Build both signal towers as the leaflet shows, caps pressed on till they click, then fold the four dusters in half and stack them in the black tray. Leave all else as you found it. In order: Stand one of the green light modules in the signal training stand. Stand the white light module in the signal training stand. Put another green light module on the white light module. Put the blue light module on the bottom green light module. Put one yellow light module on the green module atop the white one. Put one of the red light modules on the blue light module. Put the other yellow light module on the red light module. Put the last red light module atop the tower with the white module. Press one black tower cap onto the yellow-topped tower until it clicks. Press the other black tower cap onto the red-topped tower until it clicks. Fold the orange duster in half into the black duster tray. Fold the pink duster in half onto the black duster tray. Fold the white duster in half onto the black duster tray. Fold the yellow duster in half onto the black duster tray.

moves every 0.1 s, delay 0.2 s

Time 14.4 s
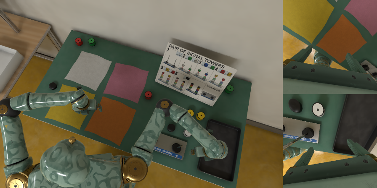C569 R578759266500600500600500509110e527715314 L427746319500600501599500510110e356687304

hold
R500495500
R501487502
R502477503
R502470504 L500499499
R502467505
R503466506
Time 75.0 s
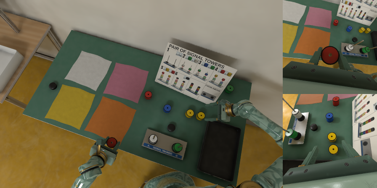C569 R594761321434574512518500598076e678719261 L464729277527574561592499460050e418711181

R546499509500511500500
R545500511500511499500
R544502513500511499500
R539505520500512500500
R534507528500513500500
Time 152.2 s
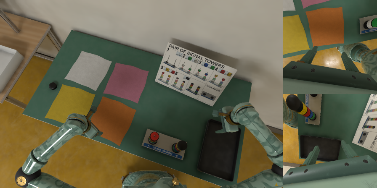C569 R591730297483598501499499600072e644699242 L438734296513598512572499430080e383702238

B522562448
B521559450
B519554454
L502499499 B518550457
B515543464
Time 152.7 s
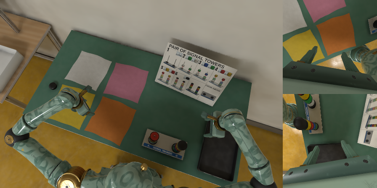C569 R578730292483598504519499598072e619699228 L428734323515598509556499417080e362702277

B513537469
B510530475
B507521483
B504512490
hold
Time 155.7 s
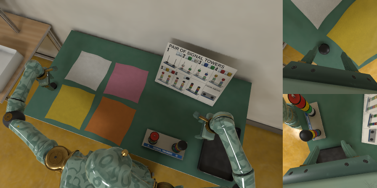C569 R569730291484598506532499595072e599699221 L351774372502600500522499402077e344716299

L492503504501501501500
hold
hold
hold
hold
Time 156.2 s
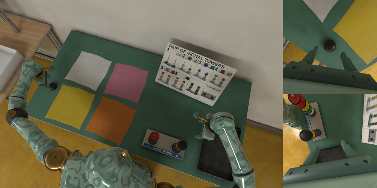C569 R569730291484598506532499595072e599698221 L345777375500600500520500402074e346717303

hold
hold
L500499500
L500499501
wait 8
L500504500
L501508499500500500497
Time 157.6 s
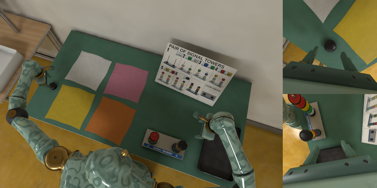C569 R569730291484598506532499595072e599698221 L345777375500600500520500402074e347717303

L501512499
L500515499
L500515500
L500515499
L500514499
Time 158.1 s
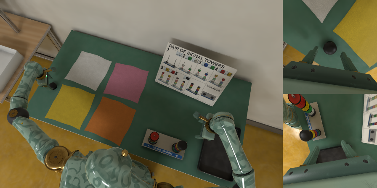C569 R569730291484598506532499595072e599698221 L345782375500600500520500402074e347718303

L500513499
L501510500
L500506500
L500502500501500500497
L500500499
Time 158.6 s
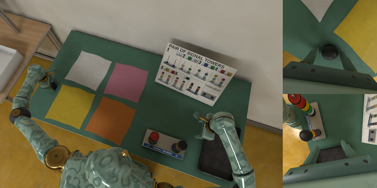C569 R569730291484598506532499595072e599698221 L346790375500600500520500402071e348721304

hold
L500500499500500500463
hold
hold
hold
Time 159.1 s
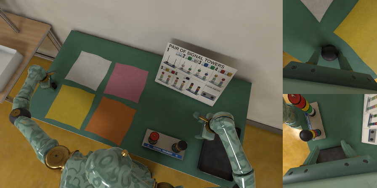C569 R569730291484598506532499595072e599698221 L346791375500600500520500402050e347721304

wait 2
L501489499
L503477498
L507466496
L512462493
L520467489
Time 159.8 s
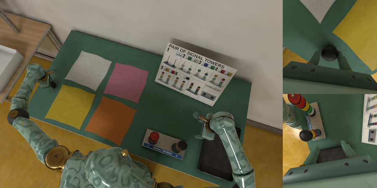C569 R569730291484598506532499595072e599698221 L347784374500600501520501402049e346719302

L528474486
L535480483
L539484481
L541485481
L542486481
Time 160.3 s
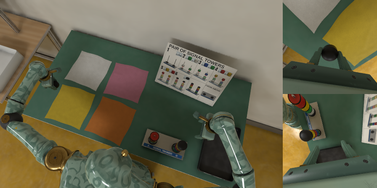C569 R569730291484598506532499595072e599698221 L361769367499600501520501402049e342715297

L542486480
L542486480
L542486481
L542486481498500499500e507493511
L542486480
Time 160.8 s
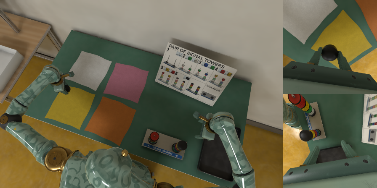C569 R569730291484598506532499595072e599698221 L384761357499600501520501402049e342714297

L542485480
L542486480
L542486480
L542486480
L541486481
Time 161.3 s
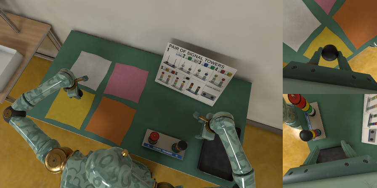C569 R569730291484598506532499595072e599699221 L407753346500600500520500402049e347710304

L541485481
L541485480
L542486480
L542486480
L541486481
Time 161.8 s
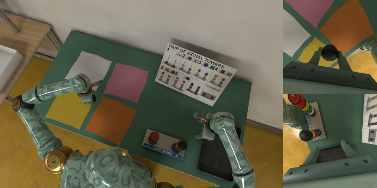C569 R569730291484598506532499595072e599699221 L430745336500600500520500402049e359703315

L540486481
L541486481
L541485481
L541486481
L541487480
